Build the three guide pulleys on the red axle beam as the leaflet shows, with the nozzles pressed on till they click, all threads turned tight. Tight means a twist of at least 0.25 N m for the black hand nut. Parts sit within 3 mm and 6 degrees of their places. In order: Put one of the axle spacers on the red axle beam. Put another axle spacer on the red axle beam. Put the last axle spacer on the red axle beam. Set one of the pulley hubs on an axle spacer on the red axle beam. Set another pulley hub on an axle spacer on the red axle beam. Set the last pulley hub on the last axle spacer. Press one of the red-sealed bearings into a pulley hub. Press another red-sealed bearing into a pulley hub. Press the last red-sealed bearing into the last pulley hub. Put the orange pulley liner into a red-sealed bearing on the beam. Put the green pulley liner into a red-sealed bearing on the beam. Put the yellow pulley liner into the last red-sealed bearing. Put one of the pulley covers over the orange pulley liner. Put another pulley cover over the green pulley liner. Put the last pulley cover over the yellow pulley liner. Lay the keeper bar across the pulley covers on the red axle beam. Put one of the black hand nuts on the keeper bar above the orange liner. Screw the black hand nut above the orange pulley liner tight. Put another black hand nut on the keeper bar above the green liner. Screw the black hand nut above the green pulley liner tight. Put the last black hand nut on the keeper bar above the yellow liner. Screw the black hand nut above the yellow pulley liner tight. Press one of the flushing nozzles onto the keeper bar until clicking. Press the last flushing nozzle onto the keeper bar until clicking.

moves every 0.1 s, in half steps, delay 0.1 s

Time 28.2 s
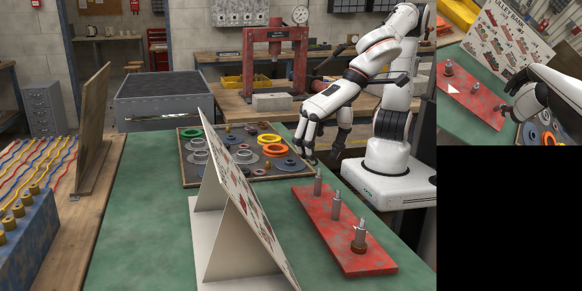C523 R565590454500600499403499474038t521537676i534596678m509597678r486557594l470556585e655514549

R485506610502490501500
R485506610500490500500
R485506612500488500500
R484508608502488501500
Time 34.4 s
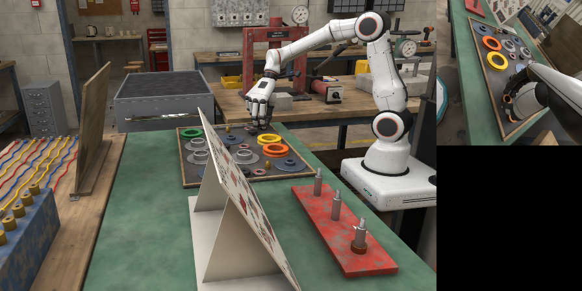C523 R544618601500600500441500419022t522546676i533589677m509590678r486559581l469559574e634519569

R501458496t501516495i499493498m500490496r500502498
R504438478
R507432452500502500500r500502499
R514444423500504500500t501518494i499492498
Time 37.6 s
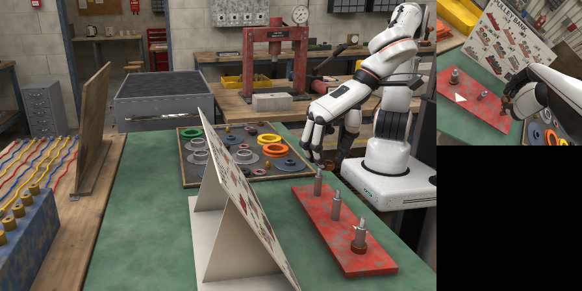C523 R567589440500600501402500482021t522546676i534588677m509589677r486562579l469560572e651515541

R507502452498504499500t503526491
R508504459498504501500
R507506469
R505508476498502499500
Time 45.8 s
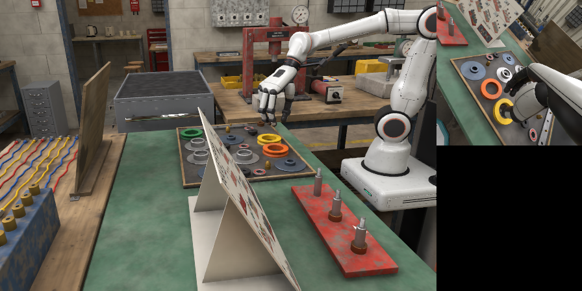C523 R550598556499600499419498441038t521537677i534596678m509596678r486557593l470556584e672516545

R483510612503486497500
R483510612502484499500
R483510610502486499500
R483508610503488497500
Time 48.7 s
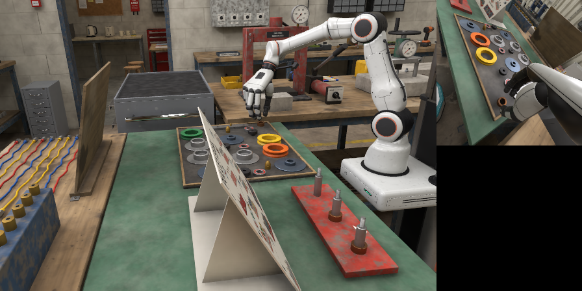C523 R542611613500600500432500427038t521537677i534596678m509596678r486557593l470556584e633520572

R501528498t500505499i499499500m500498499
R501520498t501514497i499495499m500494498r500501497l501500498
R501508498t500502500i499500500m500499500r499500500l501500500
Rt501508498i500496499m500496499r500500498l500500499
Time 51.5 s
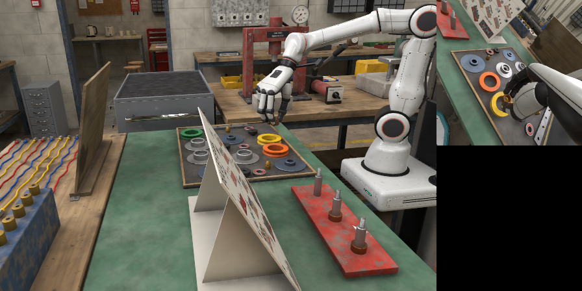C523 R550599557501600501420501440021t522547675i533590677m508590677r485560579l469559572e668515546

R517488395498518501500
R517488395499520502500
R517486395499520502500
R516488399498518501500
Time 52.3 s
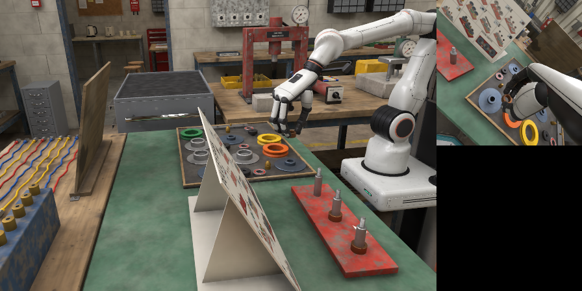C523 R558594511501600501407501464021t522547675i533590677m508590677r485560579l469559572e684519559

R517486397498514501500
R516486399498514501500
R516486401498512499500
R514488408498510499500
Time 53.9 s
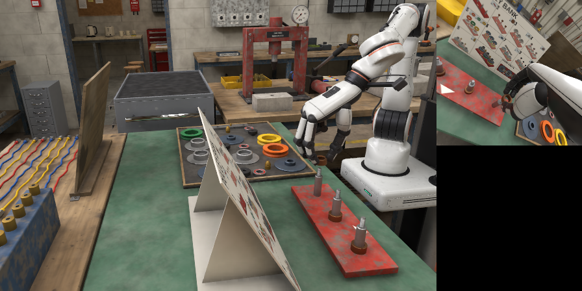C523 R566592454500600500401500487021t522547675i533590677m509590677r485560579l469559572e655514549

R499504502
R501502502
hold
hold
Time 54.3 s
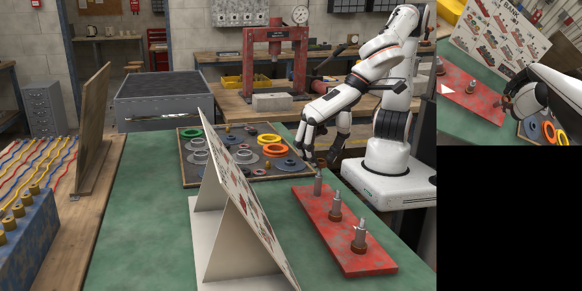C523 R566594454500600500401500486021t521547676i533589677m509590677r485560579l469559572e655514549

hold
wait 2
R498498506
hold
hold
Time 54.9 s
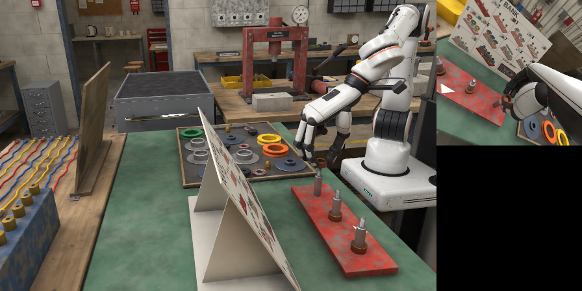C523 R566594454500600500401500487021t521547676i533589677m509590677r485560579l469559572e655514549

hold
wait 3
R500514500
R500528500
R500532500
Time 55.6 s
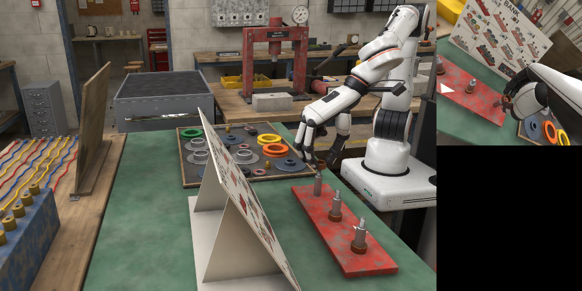C523 R566596454500600500401500486021t521547676i533589677m509590677r485560579l469559572e655514548

R499524502
R499520502
R501514504
R501506502499502502500
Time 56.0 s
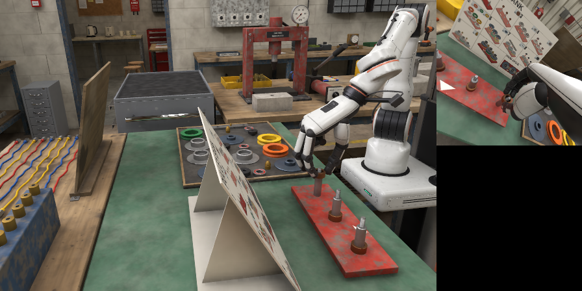C523 R566602454500600500401500486021t521547676i533589677m509590677r485560579l469559572e654514547

hold
R499498502500500500500
hold
hold
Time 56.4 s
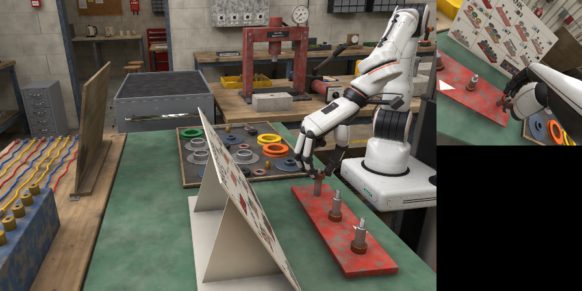C523 R566602454500600500401500487021t521547676i533589677m509590677r485560579l469559572e654514547

R501518502
R501538502
R501548502
R499546502
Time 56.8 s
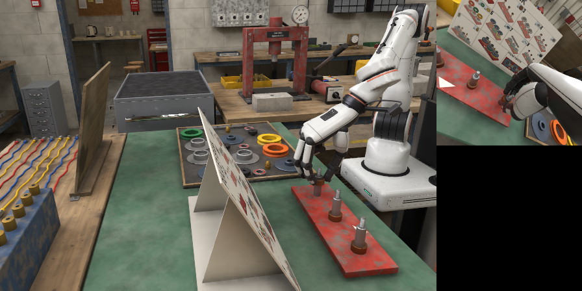C523 R566608454500600500401500487021t521547676i533589677m509590677r485560579l469559572e653514546

R501538502
R501526502
R501512502
hold
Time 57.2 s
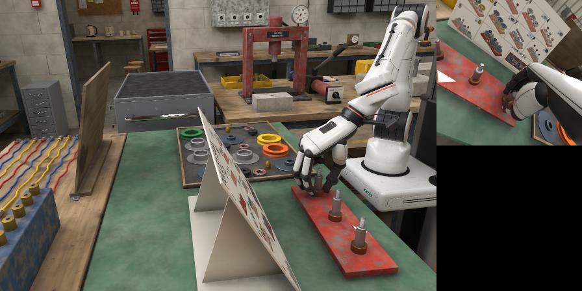C523 R566615454500600500401500487021t521547676i533589677m509590677r485560579l469559572e652514544

hold
Rt501519494i499491497m500489495
Rt500506498i500497499m500496498
Rt500499500i500501500m500501500
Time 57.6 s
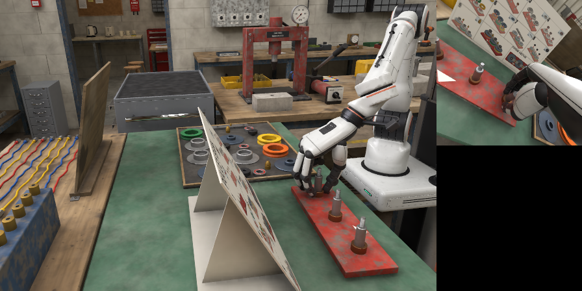C523 R566616454500600500401500487022t521547676i533589677m509590677r485560579l469559572e652515544

Rt500499500m500501500
Rt500499500i499502500m500502500
Rt500498500i500502500m500502500
Rt500497500i500504500m500503500
Ri500503500
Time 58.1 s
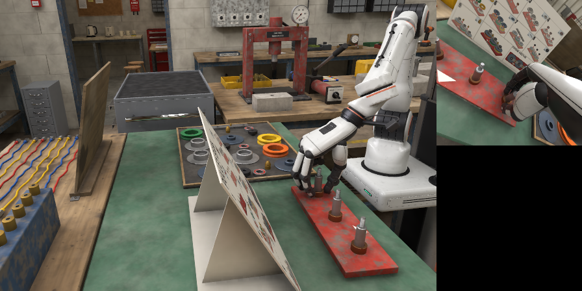C523 R566616454500600500401500487028t521543676i533592677m509594677r485560579l469559572e652515544

Rt500496500m500501500r500498503l500499502
Rt500496500r500497509l501497507
Rt500497501i500501501r501500507l500498505
Rt500498501r501499504l501497505
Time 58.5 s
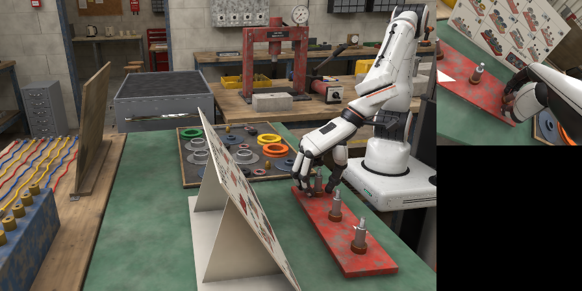C523 R566616454500600500401500487035t521539676i533595677m509595677r486558585l469557577e652515544

R499494502m500501500r500500503l501498504
R499474502
R501448502r499500503
R501420502r500500503l501500502
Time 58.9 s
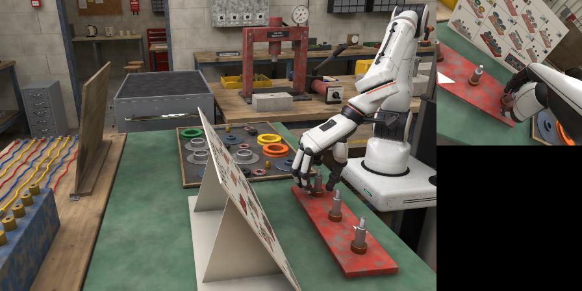C523 R566612454500600500401500487037t521537677i533596678m509596677r486558589l470555582e652514544

R498406506t500497500i500502500m500502501r500500503
R488406520t500492500i500508500m500508501r500500503l500501502
R475424538t500487500i500513500m500512500r500499502
R457458563
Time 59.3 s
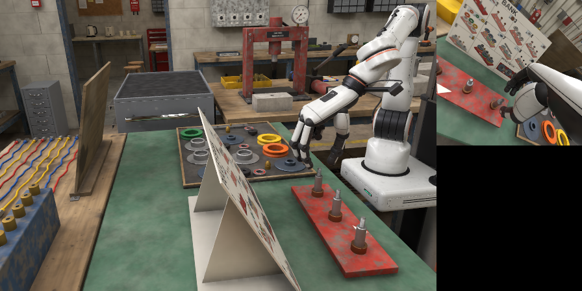C523 R564593457499600500401499487047t521532677i533601678m509601678r486558593l470555584e656514549

R445490582
R441512589
R441518589
R441520589
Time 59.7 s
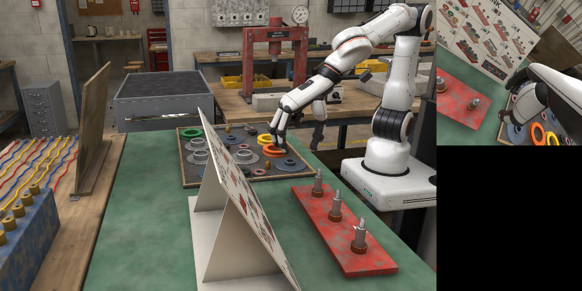C523 R553591474500600500401500487063t521524677i533609678m509608678r486557594l469555584e659514553

R441520589
R439520589
R439518589
R439516589500502500500
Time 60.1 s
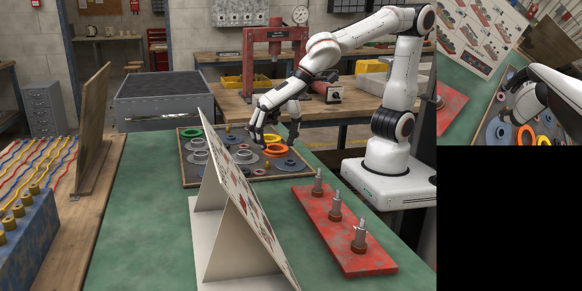C523 R539596493500600500401500487063t521524677i533609678m509608678r486557594l469555584e661514553

R442516587
R444518582
R450520575
R458522561
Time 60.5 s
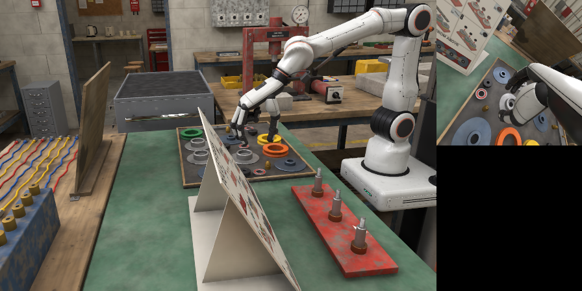C523 R526600513501600499401501487063t521524677i533609678m509608678r486557594l469555584e655514550

R467522551501500502500
R475522537
R482520526
R489518516
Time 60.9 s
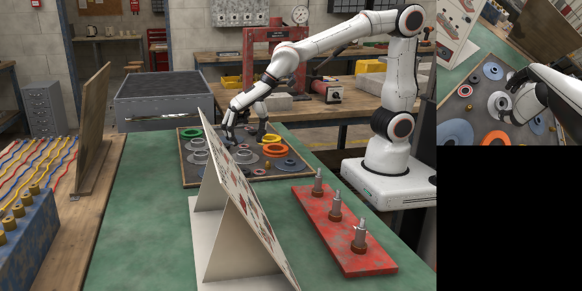C523 R520604521500600499401500487063t521524677i533609678m509608678r486557594l469555584e651514549

R497516510
R498512506
R499508504
hold
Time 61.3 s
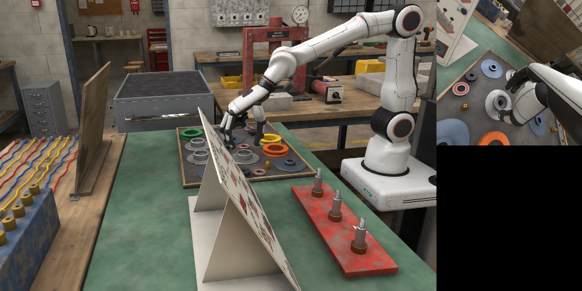C523 R518608523500600500401500487063t521524677i533609678m509608678r486557594l469555584e649515549

R502500501
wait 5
R502498501
hold
hold
R502514499
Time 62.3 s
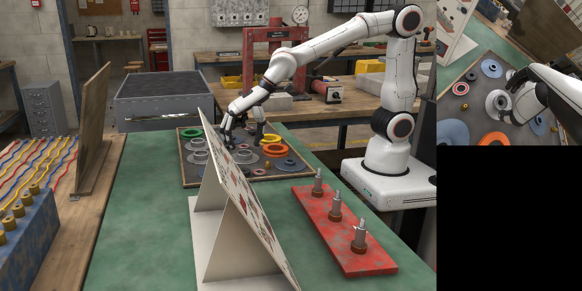C523 R519608523500600500401500487063t521524677i533609678m509608678r486557594l469555584e648515549

R504528499
R504534499
R500528500t500504500i500497500m500498500
R502524501t501506500i500498500m500499500
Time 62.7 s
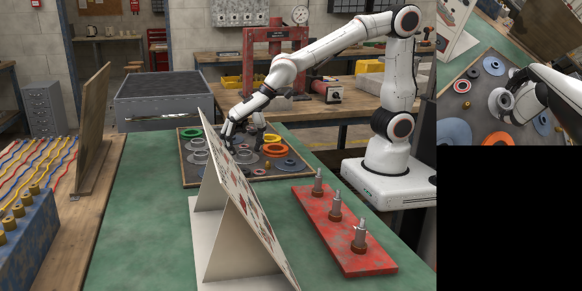C523 R519614522500600500401500487063t521524677i533609678m509608678r486557594l469555584e647515548

R502516501t501513498i500494499m500495499r500501497l501500498
Rt500502500i500499500m500499500r500501500l501500500
Rt500497500i500499500m500499500r500500501
Rt500495501m500500501
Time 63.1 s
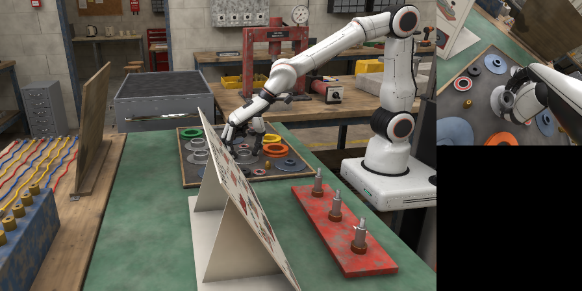C523 R519617522500600500401500487053t521531676i533605678m509605677r486558593l470555584e646515548

Rt500499500i500495500m500496500
Rt499500500m500495500
Rt500501500i500495500m500495500
Ri500502500m500495500
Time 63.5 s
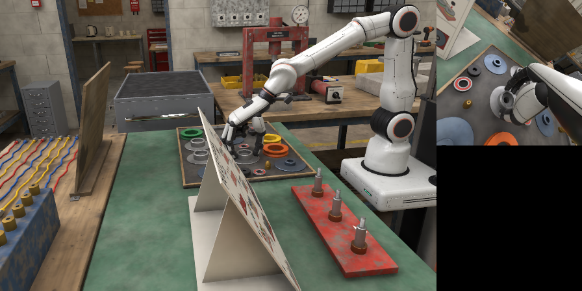C523 R519617522500600500401500487052t521528677i533601678m509602678r486557594l470555584e646515548

Rt501506499i500498499m500498499r500500499
Rt501518497i499492499m500494498r500500496l500501497
Rt502529493i499486497m499489496l501500496
Rt502530493i499486497m499487496r500500496l501501496
Rt502530492i499485496m499485495r500500496l501501496
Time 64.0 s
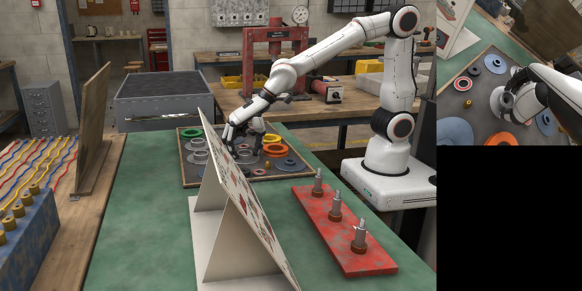C523 R519617522500600500401500487048t521531676i533600678m509601678r486557591l470556582e646515548

Rr500500496
Ri498485497r500501496l500501497
Rr500501496l500501497
hold
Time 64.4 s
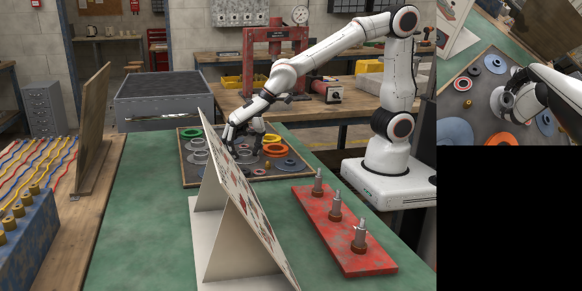C523 R519617522500600500401500487047t521532676i534599678m508600678r486557586l470557577e646515548

R501488502t503529493r499501496l500501497
R501468502
R505446491
R513428470r500502498l500501498
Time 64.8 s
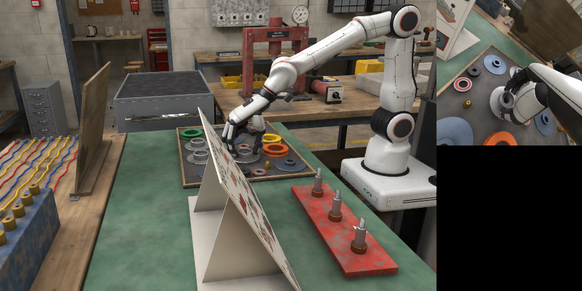C523 R519614522500600500401500487047t521532676i533600678m508600678r486558582l469559574e647515548

R522432446
R531444421
R536464408
R538472403500498500500
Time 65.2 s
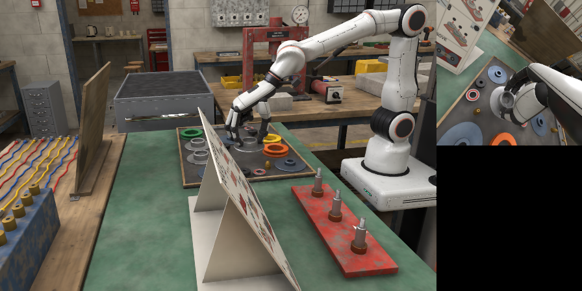C523 R523601511500600500401500487047t521532676i533600678m508600678r486560580l469560572e652514549

R539476401
R538476403
R539478401
R541478401
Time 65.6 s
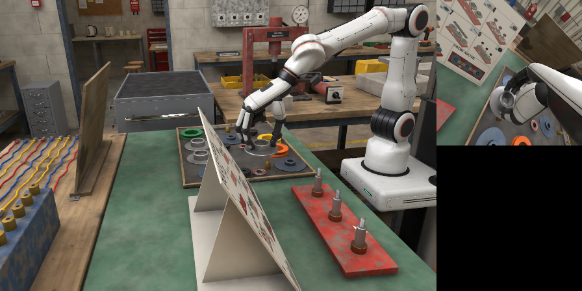C523 R531595489499600500401499487047t521532676i533600678m508600678r486560580l469560572e653514548

R541478401498498499500
R540478403
R541482401
R542484402
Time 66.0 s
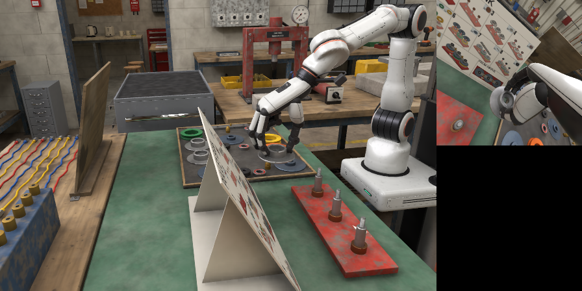C523 R540591468499600500401499486047t521532676i533600678m508600678r486560580l469560572e650515544

R544488402
R546488405
R546490405
R545490407
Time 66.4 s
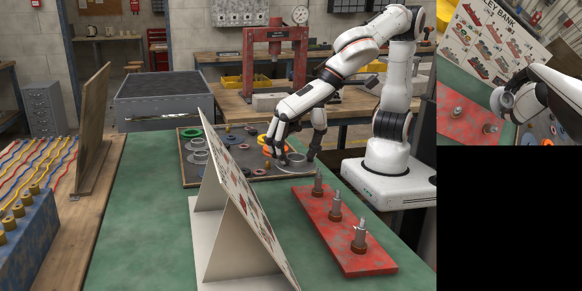C523 R549589445499600500401499486047t521532676i533600678m508600678r486560580l469560572e645516536

R547492407500500500500
R548492405
R543494415498500499500
R539494422
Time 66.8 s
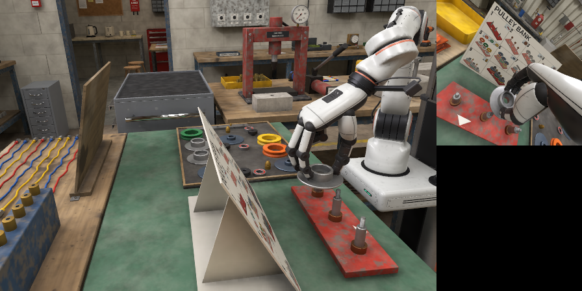C523 R559587424499600501401499487047t521532676i533600678m508600678r486560580l469560572e642519524

R536494431
R532498440
R527500449498500499500
R523502455
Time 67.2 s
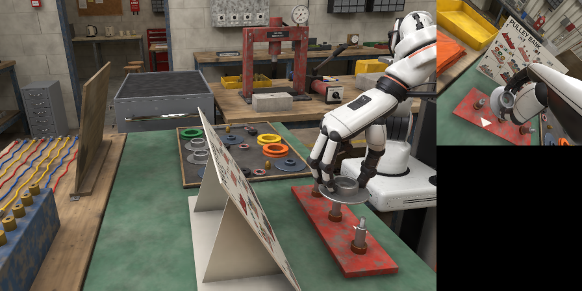C523 R567587408499600501401499487047t521532676i533600678m508600678r486560580l469560572e640524513

R519504464
R516508471
R512508479
R509510484
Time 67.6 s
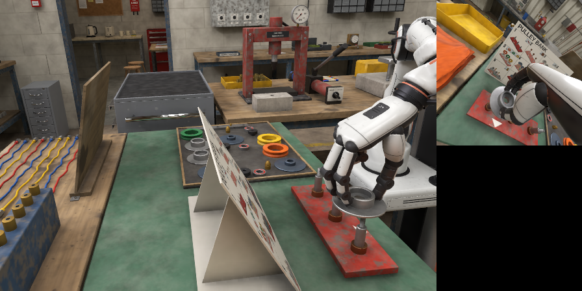C523 R571589399500600501401500487047t521532676i533600678m508600678r486560580l469560572e640528506

R507510490
R505508495
R502506499
R502506501
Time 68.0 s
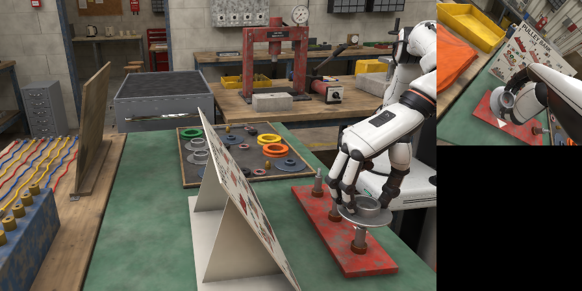C523 R572591396500600500401500487047t521532676i533600678m508600678r486560580l469560572e640529503

hold
R501498502
hold
Ri498484496m501486496r499501499
hold
